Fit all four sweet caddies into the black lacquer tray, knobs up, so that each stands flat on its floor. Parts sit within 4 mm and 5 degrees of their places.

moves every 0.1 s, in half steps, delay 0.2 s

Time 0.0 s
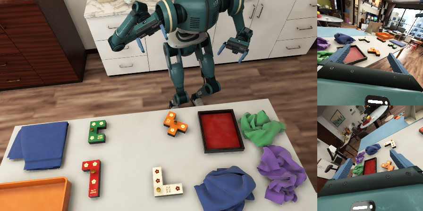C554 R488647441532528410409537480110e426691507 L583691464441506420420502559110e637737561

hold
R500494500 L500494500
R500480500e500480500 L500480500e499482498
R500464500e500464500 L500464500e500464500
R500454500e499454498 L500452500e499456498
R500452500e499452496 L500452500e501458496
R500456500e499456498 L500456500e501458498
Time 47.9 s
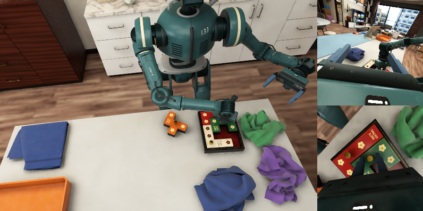C554 R573742398515594530591499459032e492689400 L614677388422506438438502578110e639706487

R492434499e491480487
R468422495500506500514e468482481
R433426490500514500500
R401444487502524502500 L492504499502502498460
R387462484502530502500 L480508500505506494460
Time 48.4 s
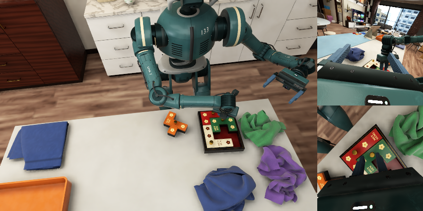C554 R568727397516594529590498457036e484685395 L615677388422506438438502578110e639706487

R381476486502534500500 L458518502507512491460
R379482485500538500500 L433530506512520483460
R377484483502538502500 L409542508514528477460
R379484483502538502500e380500538 L393550509514532473464
R379484483502538502500 L385554510515534471500
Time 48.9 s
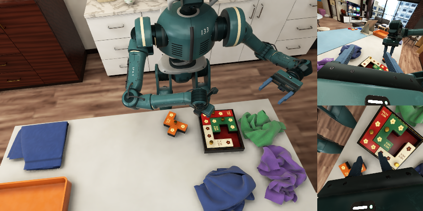C554 R537718393524594523573498432046e450685397 L603682389416519448448502585078e643702485

R379486485502538502500 L385552512515532469500
R379486483502538500500 L385554510513532469500e511484415
R379484483502538500500 L385554510509534469500e487506398
R379484483502536502500 L387552510507534468500e466522389
R377484483500536502500 L387552510505534466500e448528383
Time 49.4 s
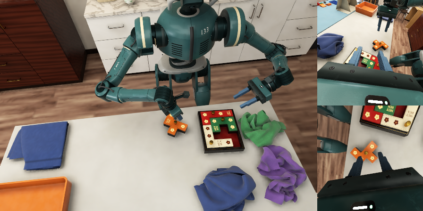C554 R504714389530594514544499410046e419680413 L572696391414547479477501597046e647697465

R383484484500536500500 L387552508503534466500e430526381
R389484484500538500500 L387552506501534466500e416522386
R403488486502536502500 L389554506499532468500
R421490489502534502500 L391556509497532468500
R443492491500526500500 L399560509495534467500
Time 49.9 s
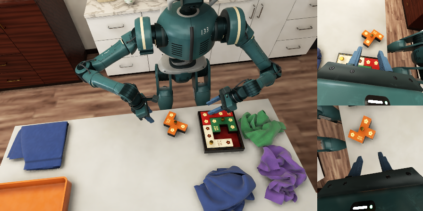C554 R473709385533594503511500401046e400667435 L542711394431572506509501600046e628703435

R464496495500518500500 L411562508493534467500
R482498496500510500500 L429562508491532469500
R492498499 L449556508488528473500
L469544505490522479500
R502500500 L484532505493516487500
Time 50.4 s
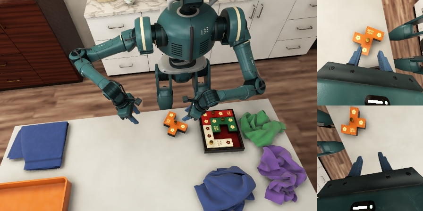C554 R462708383533594498493500400046e396662442 L518727396460590517539500592046e603702417

L494518503497510494500
hold
L500500500
hold
R500500500
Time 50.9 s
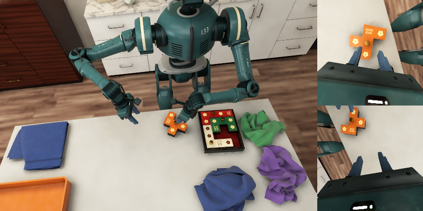C554 R462708383533594498493500400046e396662442 L515733397471594517549500587046e599701415

L496504500
L492510499
L484522499
L478538498
L476544500
L482540502
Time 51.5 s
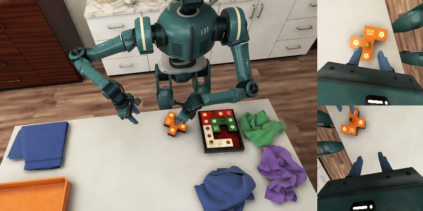C554 R462708383533594498493500400046e396662442 L512737396470594517548500587046e596702416

L490530505
L494518503
L496510502e493510507
hold
hold
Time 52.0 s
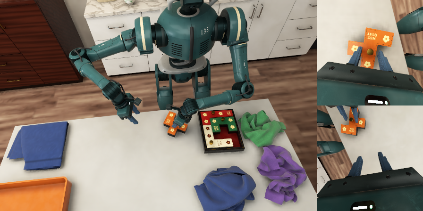C554 R462708383533594498493500400046e396662442 L508745397470594517549500587046e593705418

hold
L500500500500500500462
hold
hold
hold
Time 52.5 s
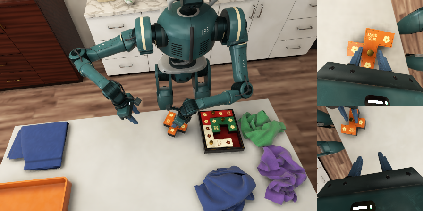C554 R462708383533594498493500400046e396662442 L508745397470594517549500587038e593705418

hold
hold
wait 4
L500490500
L500480500
L500468498
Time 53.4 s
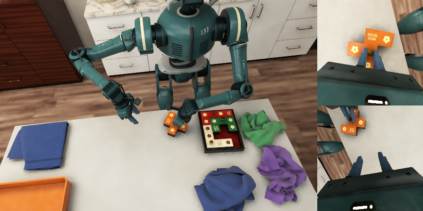C554 R462708383533594498493500400046e396662442 L508745397470594517549500587018e593705418

L500462498
L500462500
L500462500
L502462498500496500500
L506464497500492500500
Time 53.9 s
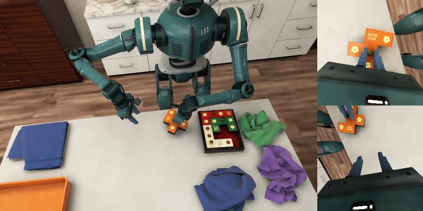C554 R462708383533594498493500400046e396662442 L508737397470594517549500587018e593703416

L513466493500482500500
L519470490500468500500
L523474488500452500500
L527480486502440500500e525516518
L531486485502436498500e522518522
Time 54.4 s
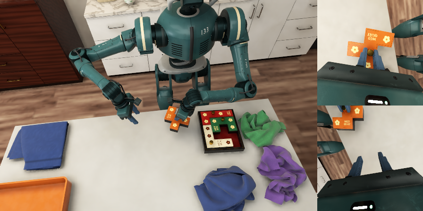C554 R462708383533594498493500400046e396662442 L512727395468594510531500595018e598701415

L533492485500436498500e522516522
L534494483500436500500e520516520
L536496483500436500500e518516520
L538498483500436498500e512514519
L540500483500434498500e519502512
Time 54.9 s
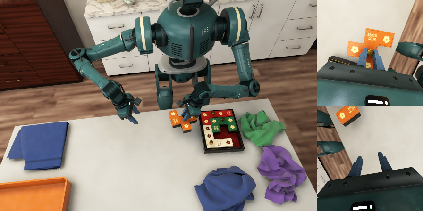C554 R462708383533594498493500400046e396662442 L520724391467594490472500596018e603706421

L537500485502434500500e531484495
L538498483500436500500e531476489
L538498483500436500500e527470486
L539500485500436500500e528462480
L541500488502436500500e526458476
